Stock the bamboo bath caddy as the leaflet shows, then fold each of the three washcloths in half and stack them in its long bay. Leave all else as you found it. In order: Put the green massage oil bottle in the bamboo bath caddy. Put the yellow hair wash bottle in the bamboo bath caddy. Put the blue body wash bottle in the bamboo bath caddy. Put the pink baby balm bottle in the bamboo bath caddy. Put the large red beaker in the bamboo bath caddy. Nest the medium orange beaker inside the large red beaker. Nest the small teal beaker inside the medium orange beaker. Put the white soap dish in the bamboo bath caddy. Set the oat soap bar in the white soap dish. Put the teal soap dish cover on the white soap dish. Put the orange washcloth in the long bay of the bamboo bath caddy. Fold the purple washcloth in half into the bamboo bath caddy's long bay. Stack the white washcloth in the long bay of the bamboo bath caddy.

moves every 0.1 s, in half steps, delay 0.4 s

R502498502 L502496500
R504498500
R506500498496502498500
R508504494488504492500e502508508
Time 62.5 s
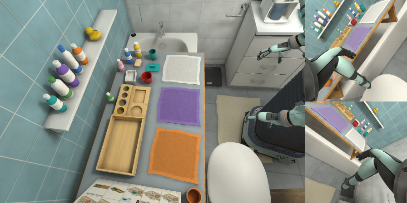C559 R641677405500600500407500536081t513490603i518589604m503590605e676610467 L605686320500600500593500464081t513510603i518411604m503411605e670646250

R510508488482506488500e502508510 L504496502
R514510480476508484500e502512514
R518512474466512477500e502524514
R521508466458516473500e506522522
R521502458451522469500e506528522
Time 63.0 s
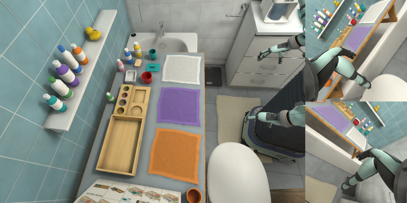C559 R641678404503600496407504537081t513490603i518589604m503590605e676610467 L605686319500600500593500464081t513510603i518411604m503411605e670646250

R521494452443528463500e508534526
R517480446435534459500e510538528
R507464444427540457500e513538532
R491444446419548453500e517538534
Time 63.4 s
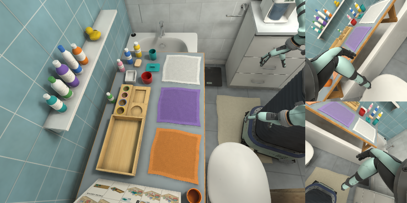C559 R645680397517594471414529542081t513490603i518589604m503590605e677614470 L605686320500600500593500464081t513510603i518411604m503411605e670646250

R471422455411558448500e521544536
R446404473407566444500e523548536
R420396501403572440500e525550534
R393394536399578436500e529550535
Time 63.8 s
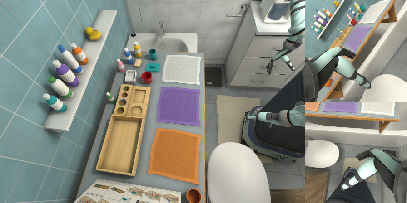C559 R648676384528562426439571536081t513490603i518589604m503590605e679621476 L605686320500600500593500464081t513510603i518411604m503411605e670646250

R373400580397586434500e531550533
R360422628395590432500e535550535
R373448648391586422500
R404468634386574410500
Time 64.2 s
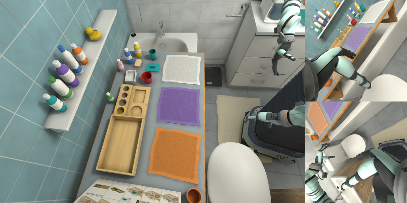C559 R635654377494492400484599493081t513490603i518589604m503590605e683630483 L605686320500600500593500464081t513510603i518411604m503411605e670646250

R434484611376560406500e514526508
R452504599370552408500e510522504
R466520595369550414500e510522504
R480536590373550422500e510522504
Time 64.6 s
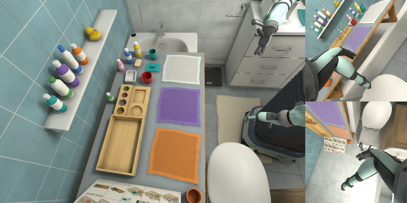C559 R607637398432452444504574432081t513490603i518589604m503590605e690639490 L605686320500600500593500464081t513510603i518411604m503411605e670646250

R493548580377550428500e508522504
R503554570381550434500e510522504
R513554558389550442500e508516502
R523550546401552448500e508512502
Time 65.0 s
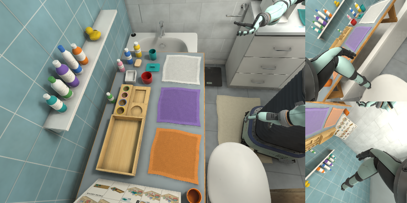C559 R592637425401498513488488402081t513490603i518589604m503590605e693643492 L605686320500600500593500464081t513510603i518411604m503411605e670646250

R529550537411550450500e506514502
R529546531421548457500e506512502
R530540525433546461500e506510502
R532532519443542467500
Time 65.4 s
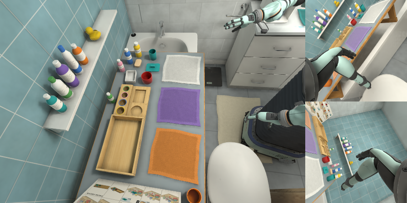C559 R592653444429569513431436466081t513490603i518589604m503590605e696647493 L605686320500600500593500464081t513510603i518411604m503411605e670645250

R530528515452536471500
R526522510462530475500
R524516508470526479500
R518510506478520486500
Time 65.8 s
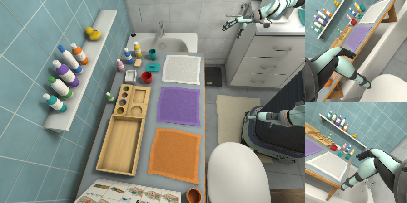C559 R599664449456588483412462530081t513490603i518589604m503590605e698650494 L605686320500600500593500464081t513510603i518411604m503411605e670645250

R512506504486512490500
R508502502494506494500
R504498502498502498500
R504496500
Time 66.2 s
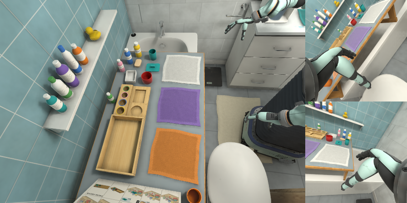C559 R605670451466587465419492558081t513490603i518589604m503590605e699651494 L605686320500600500593500464081t513510603i518411604m503411605e670646250

hold
hold
hold
hold
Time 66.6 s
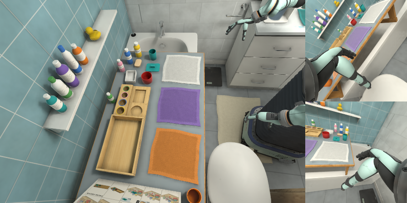C559 R606672452469587461422500563081t513490603i518589604m503590605e699651494 L605686320500600500593500464081t513510603i518411604m503411605e670646250

R504494502
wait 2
R502496500
hold
R502494500e494510498 Le498506500
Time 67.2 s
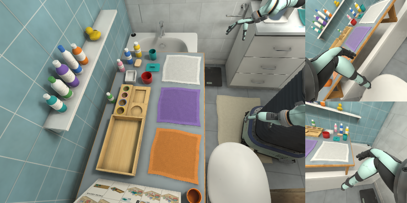C559 R606671452469587461422500563081t513490603i518589604m503590605e699651495 L605686320500600500593500464081t513510603i518411604m503411605e670646250

R504494500e492514502 L502494500e496508500
Re492514504 L502494500e496510500
Re490512506 Le496514500
Re486514508 L504494500e496518500
R504494500e484518510 Le494524502
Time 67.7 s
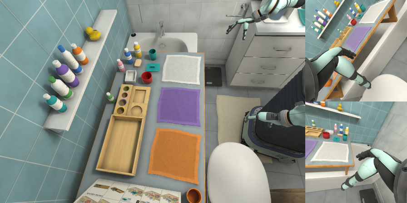C559 R606671452469587461422500563081t513490603i518589604m503590605e699651494 L605686320500600500593500464081t513510603i518411604m503411605e670646250

Re482520510 Le492530502
Re482520508 Le490534504
Re482520508 Le488534504
Re482518508 Le488534504
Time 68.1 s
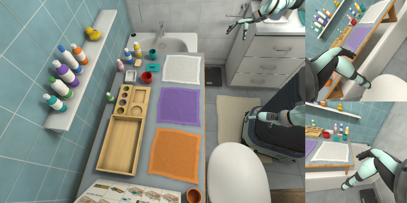C559 R607671452469587461422500563081t513490603i518589604m503590605e697654496 L605686319500600500593500464081t513510603i518411604m503411605e669649250

Re480520508 Le486534506
Re480522508 Le484536506
R502496500e478522506 Le482536506
R502498500e480520506 Le482532506
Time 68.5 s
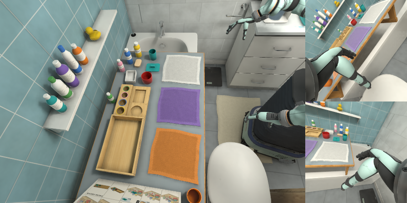C559 R606671452469587461422500563081t513490603i518589604m503590605e694659498 L605686320500600500593500464081t513510603i518411604m503411605e668657251

Re484518504 L502498500e484526506
Re486514502 Le486520506
R504498500e490512502 L504498500e490514504
Re492510502 Le490508502
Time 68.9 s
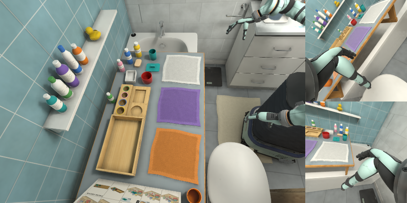C559 R606671452469587461422500563081t513490603i518589604m503590605e690663500 L605685320500600500593500464081t513510603i518411604m503411605e665666252

hold
hold
hold
hold
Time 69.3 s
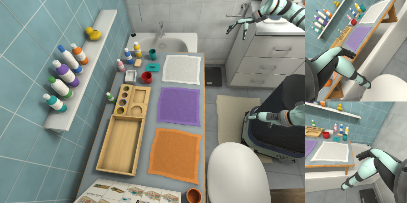C559 R607671452469587461422500563081t513490603i518589604m503590605e687666501 L605686320500600500593500464081t513510603i518411604m503411605e662672253

hold
hold
B502500502
B508499506
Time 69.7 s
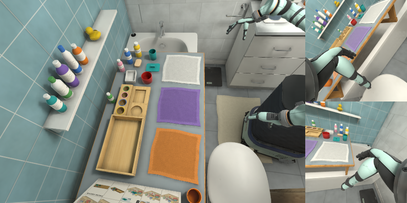C559 R607671451469587461422500563081t513490603i518589604m503590605e687666501 L605686319500600500593500464081t513510603i518411604m503411605e662672253

B516498511
R496502504 B524497517
B532497522
B539497527
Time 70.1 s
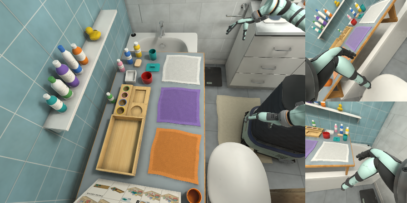C559 R606671451469587461422500563081t513490603i518589604m503590605e686666501 L605686319500600500593500464081t513510603i518411604m503411605e662672253

B545496532
B551495536
B556495539
B559496542
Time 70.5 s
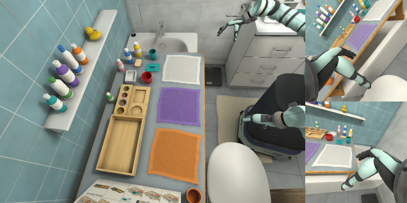C559 R590671449471587459419500558081t513490603i518589604m503590605e671666503 L597686317500600500595500470081t513510603i518411604m503411605e659672254

B562496544
B564495545
B565495546
B564495545
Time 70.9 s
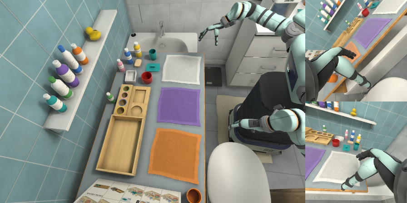C559 R561671442476587456413500549081t513490603i518589604m503590605e637666505 L583686312500600500598500481081t513510603i518411604m503411605e652672256

B563495544
B561495543
B558495541
B553496538
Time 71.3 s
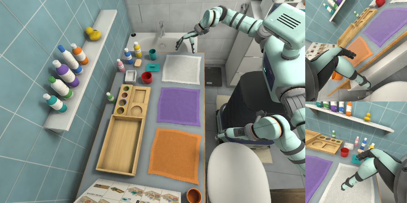C559 R531671430482587454407500537081t513490603i518589604m503590605e593666501 L568686303500600500600500493081t513510603i518411604m503411605e643672256

B548496534
B542496530
B535497525
B528498520
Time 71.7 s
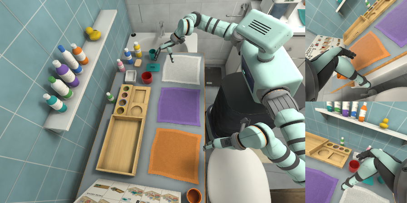C559 R496671412489587451403500523081t513490603i518589604m503590605e552666492 L552686292500600500600500508081t513510603i518411604m503411605e634672256

B521498515
B513498510
hold
hold
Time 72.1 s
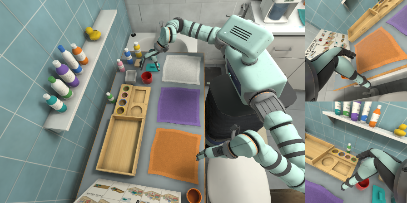C559 R478671398493587451401500515081t513490603i518589604m503590605e524666483 L544686284500600500599500516081t513510603i518411604m503411605e628672255

hold
hold
hold
hold
